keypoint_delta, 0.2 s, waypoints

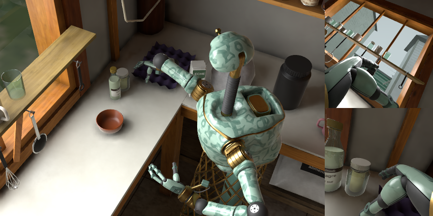R -63 1521 1575, -55 83 -15, -59 -26 76, 81, tips 13 -10 103, 18 89 104, 3 90 105. L 44 1311 877, -35 -12 93, 85 38 37, 81, tips 13 10 103, 18 -89 104, 3 -89 105. Camera 1609, 2 75 66, 100 -3 0

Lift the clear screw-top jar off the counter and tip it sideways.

R511515509434445471471463498t500500500i500500500 L500500500500500499500500499
